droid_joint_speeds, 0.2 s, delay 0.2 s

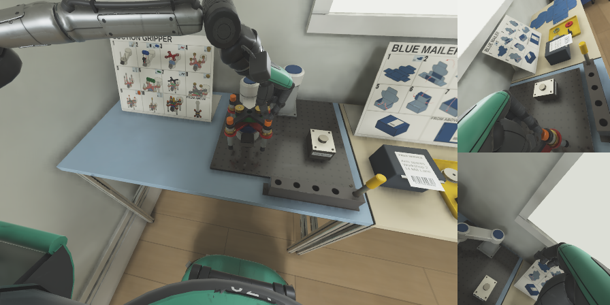R joints 117 44 -53 94 77 -115 42, 477 -213 499, 0 -1 -100, 100 0 0, 96, tips 15 -12 123, 21 106 124, 4 106 125, -13 107 122, -28 104 102. L joints 113 39 -98 110 94 -51 12, 468 -12 205, 0 0 -100, -50 87 0, 0, tips 13 -42 123, 18 -49 125, 6 -45 63, -10 -42 57, -22 -42 51. Torso joints 228. Base. Head 11 45. Camera 140 16 478, 59 14 -80, 19 -98 -3

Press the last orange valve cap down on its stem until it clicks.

[0.00, 0.00, 0.00, 0.00, 0.00, 0.00, 0.00, 0.00, 0.000, 0.000, 0.000, 0.000, 0.000, 0.000, 0.000, 0.000, 0.000, 0.000, 0.000, 0.000, 0.000, 0.000, 0.000, 0.00, -0.01, 0.00, -0.01, 0.00, 0.00, 0.00, 1.00, -0.006, 0.096, 0.023, -0.019, -0.110, 0.027, 0.000, 0.003, 0.040, 0.000, 0.006, 0.021, 0.003, 0.010, 0.031, 0.000, 0.000, 0.000, 0.00, 0.00, 0.00]
